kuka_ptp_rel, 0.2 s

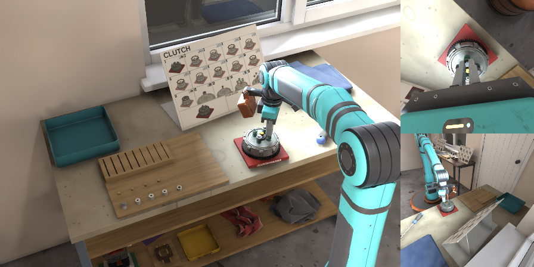R joints 29 0 110 0 70 -60, 564 -283 103, 0 0 -100, -50 86 0, 9. Camera -161 671 1103, 57 -50 -65, -68 -74 -2

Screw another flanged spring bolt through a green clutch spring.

PTP_REL {A1 -0.08, A2 -0.01, A3 0.03, A4 -0.10, A5 -0.11, A6 23.93}
GRIP(0.0)
